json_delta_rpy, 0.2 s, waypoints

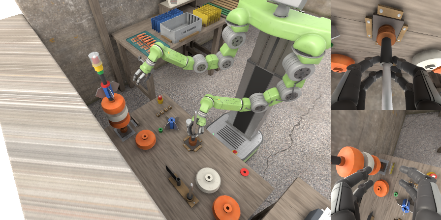R 620 -492 386, 50 -27 -83, -86 -32 -41, 62, tips 18 -39 146, 18 39 146, -18 39 147, -18 -39 147. L 531 -51 136, 58 12 -81, -17 98 2, 22, tips 19 19 147, 18 -18 147, -18 -11 144, -18 10 145. Base. Camera 1052 405 1235, -36 -52 -77, -78 62 -6

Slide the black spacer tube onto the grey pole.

{"right": {"position": {"x": 0.1, "y": -0.1, "z": -0.1}, "thumb": {"thumb_x": 0.0, "thumb_y": 0.3, "thumb_z": 0.0}, "index": {"index_x": 0.0, "index_y": 0.3, "index_z": 0.0}, "middle": {"middle_x": 0.0, "middle_y": -0.2, "middle_z": 0.0}, "ring": {"ring_x": 0.0, "ring_y": -1.0, "ring_z": 0.0}}, "left": {"position": {"x": 0.6, "y": -0.2, "z": 0.4}, "grip": 0.05, "thumb": {"thumb_x": 0.0, "thumb_y": -7.5, "thumb_z": -2.0}, "index": {"index_x": -0.5, "index_y": 10.0, "index_z": -3.0}, "middle": {"middle_x": 0.0, "middle_y": 3.6, "middle_z": -1.0}, "ring": {"ring_x": 0.0, "ring_y": -3.6, "ring_z": -1.0}}, "base": {"forward": 0.1, "left": 0.1, "turn_left": 0.0}}
